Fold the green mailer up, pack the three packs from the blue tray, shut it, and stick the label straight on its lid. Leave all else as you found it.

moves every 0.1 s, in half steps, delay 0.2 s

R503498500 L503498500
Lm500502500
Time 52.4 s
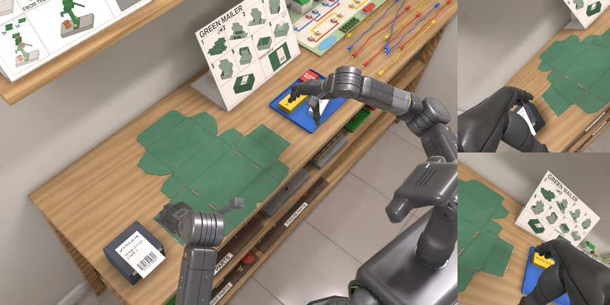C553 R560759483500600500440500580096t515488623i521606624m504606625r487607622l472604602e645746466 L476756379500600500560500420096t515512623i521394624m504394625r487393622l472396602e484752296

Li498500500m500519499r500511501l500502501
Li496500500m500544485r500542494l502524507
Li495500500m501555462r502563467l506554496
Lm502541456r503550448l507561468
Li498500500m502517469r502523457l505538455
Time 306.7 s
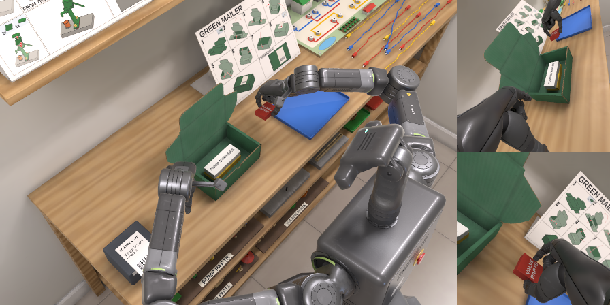C553 R532778498500600500424499565022t515526624i515581625m506545563r490543556l478542551e626745497 L475765414500600500500500400072t515512623i515394624m506457574r490460566l478461559e469726313

R444504434500500500500
R444502434
R444502434
R445504432
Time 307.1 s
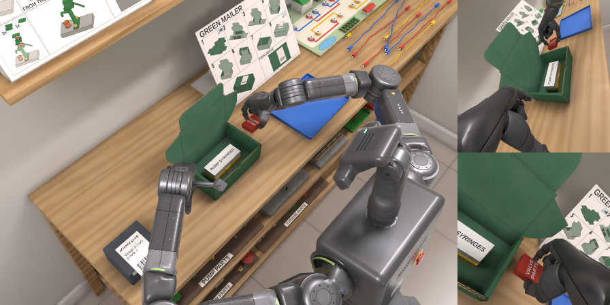C553 R519779484500600500424500565022t513526624i515581625m506545563r490543556l478542551e611745496 L475765414500600500500500400072t515512623i515394624m506457574r490460566l478461559e469727313

R443504433
R444504434e424496476
R444504434
R443504433t503512498
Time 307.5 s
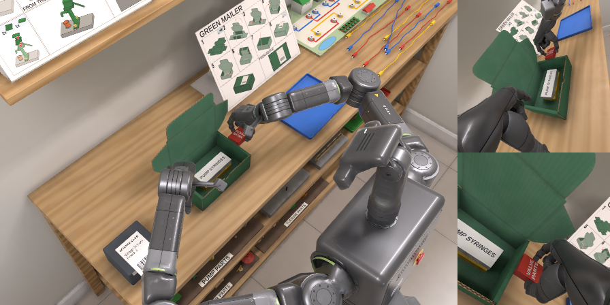C553 R508781471500600500424500565022t513526624i515581625m506545563r490543556l478542551e596745493 L475765414500600500500500400072t515512623i515394624m506457574r490460566l478461559e469726313

R446506433
R461512452
R481518477
R499520496
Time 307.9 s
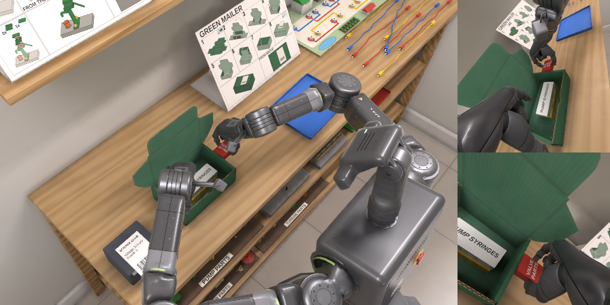C553 R498782460500600500424500565022t514526624i515581625m506545563r490543556l478542551e582745487 L475765414500600500500500400072t515512623i515394624m506457574r490460566l478461559e469726313

R504514502
R504506502
hold
hold
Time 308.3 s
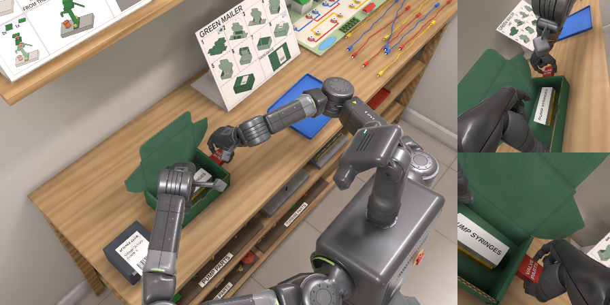C553 R497785458500600500424500565022t515526624i515581625m506545563r490543556l478542551e582747486 L475765414500600500500500400072t515512623i515394624m506457574r490460566l478461559e469726313

R503498500
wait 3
R504498502
R505498503
hold
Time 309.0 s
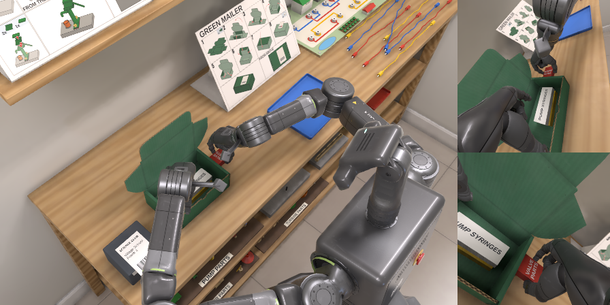C553 R497786458500600500424500565022t515526624i515581625m506545563r490543556l478542551e582747486 L475765414500600500500500400072t515512623i515394624m506457574r490460566l478461559e469726313

hold
hold
Rt501509498i501491500
Rt500503499i500497500
Rt500499500i500501500
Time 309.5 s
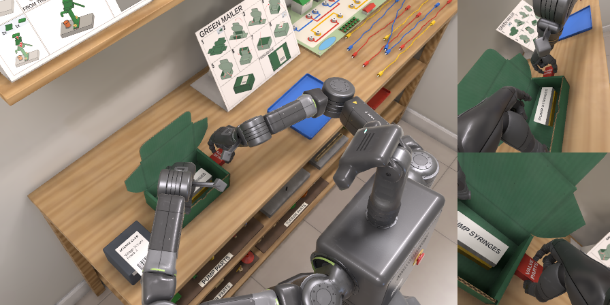C553 R497786459500600500424500565022t515526624i515582625m506545563r490543556l478542551e582747486 L475765414500600500500500400072t515512623i515394624m506457574r490460566l478461559e469726313

Rt500499500i500501500
Rt500498500i500502500
Rt500498500i500502500
Rt500494500i500504500m500499502r500499501l500499501
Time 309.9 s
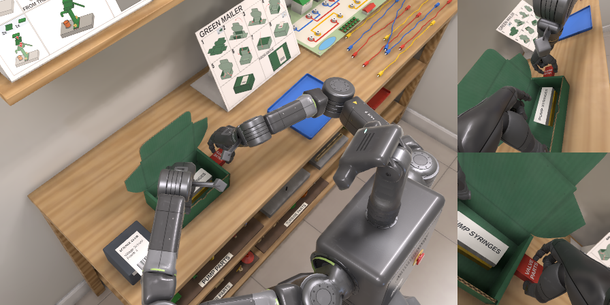C553 R497786459500600500424500565025t515524624i515584625m506545563r490543556l478542551e582747486 L475765414500600500500500400072t515512623i515394624m506457574r490460566l478461559e469726313

Rt500490500i500502500m500499505r500499502l500500503
Rt500491500i500499500m500498507r500498506l500499504
Ri500496500m500499507r500499504l501498506
R504492499i500496500m500500506r500498506 L501498502502498499500t500497501i500508502
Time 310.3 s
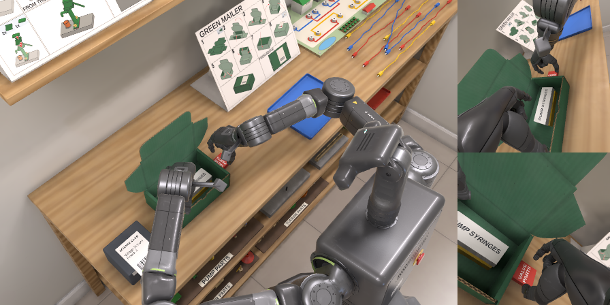C553 R497786459500600500424500565035t515514624i515585625m506543569r490541560l478541554e582747486 L475765414500600500500500400072t515512623i515394624m506457574r490460566l478461559e469726313

R508456501t500499500i500496500r500499505l500499502e501472502 L493494508505488493500t500492502i500513502
R518416506l500500502e508452507 L484490515508474488500t500489501i500516501
R540406527m500500501e532450518 L478488518510466484500t500488501i500512500
R562428550r500500501 L477490516512466483500t500490500i500511500
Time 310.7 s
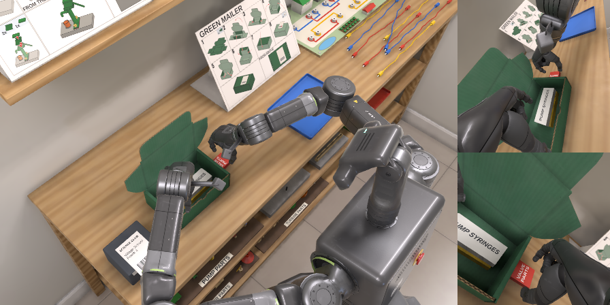C553 R498778459500600500424499564034t515513624i515581625m506544573r490540565l478540558e583743487 L473764416504600503507503400058t516505625i515408626m506457574r490460566l478461559e469726313

R576446572 L475488517513466481500t500490500i500512500
R581458578l501499501 L475490517513466481500t500490500i500512500
R583464580 L474490516512464483500t500490500i500512500
R579466575498500501500t500502500i500497500 L476490515512466483500t500491500i500505500
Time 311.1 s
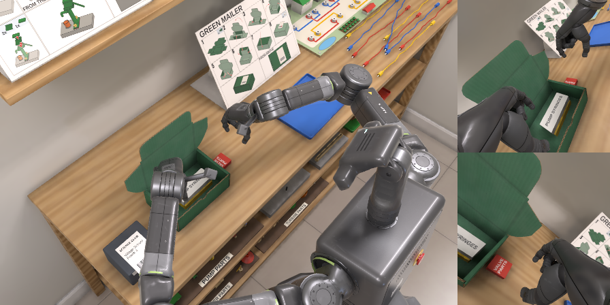C553 R511767471500600500424500565034t515513624i515581625m506543574r490540566l478539559e597739493 L468763419514598514531509405038t516492625i515423626m506457574r490460566l478461559e469728312

R567470570492506509500t500508500i500492500e594498517 L476488515512466483500t500491500i500504500
R553476562484512518500t500502500i500498500 L476488515515466483500t499491500
R544480560479516525500t500506499i500494499m500500499r500500499l500500499 L474490516515464483500t500498499i500507499
R539482558477516526500t500503500i500496500m500500501r499500500l500501500 L476490515512464483500t501487497i502517496m500500498r500500498l501499498
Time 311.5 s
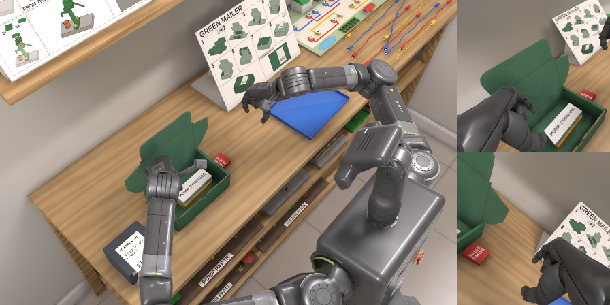C553 R524761485494600495426498567027t515518625i515576625m506543574r490540566l479539560e616739497 L463761423522594526553511416023t515481625i516429626m506457574r490460566l478461559e469728311

R535482559477516526500t500504500r499500500 L476490515512466483500t500498499i500502499m501500500r500501500l501500500e499494506
R525482562477518526500t500503500i500497500m500500501r500500501 L476490515512466483500t500490498i500505498m500500499r500500499l500500499
R504484562477518526500t500501500 L476490515513466481500t499503501i498490502m500500501r500500501l500500501
R483490558477516526500t500506499i500494499m500500498r500500499l500500499 L476490515513464481500l500500501
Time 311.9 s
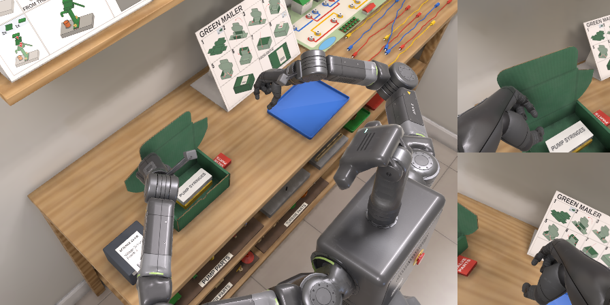C553 R530758496475595482434497575021t515521624i515572625m506543575r490540566l479540560e631742497 L458759426525589539573510432012t515473623i516437624m506457573r490460565l479461559e469728312

R462494549479516528500t500499500i500501500m500501500r500500499l500499500 L474490513513464481500
R452498539479516528500t500504500i500497500m500500499l500499499 L474490513512464483500
R446500531479518528500t500499501i500501501m500500501r500500501l501500500 L477490513512466483500i500499500
R447500527480516524500t500503500i500497500r500501500 L480492514513468484500
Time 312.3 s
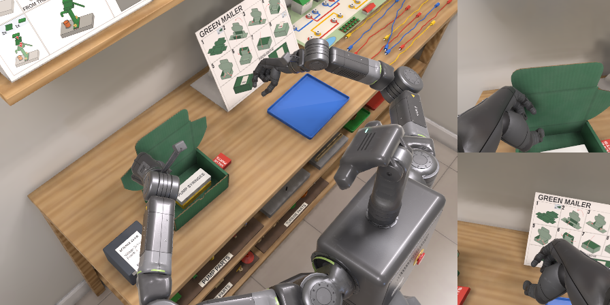C553 R523756506456585472443498582018t515523624i515570625m506544574r490540566l478539559e632746496 L453757430525582552587505452017t515476624i515431625m506457574r490460566l479461560e469728314

R465500518487512516500t500499500i500501500r500500501e483508501 L486494509510478490500
hold
hold
L503496497
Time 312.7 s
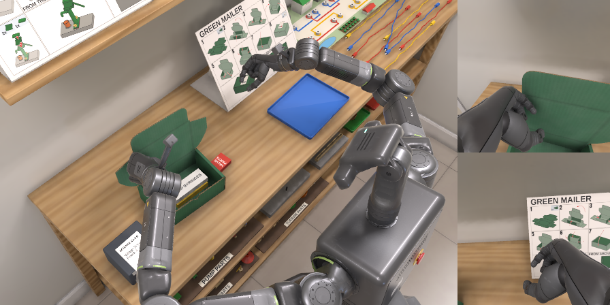C553 R515756510445577468450501587017t515524624i515569625m507543574r490540566l479539559e628748497 L450756432522576561594500466018t515476624i515431625m506457574r490460566l479461560e468729316

hold
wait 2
R500498497
R499498496
hold
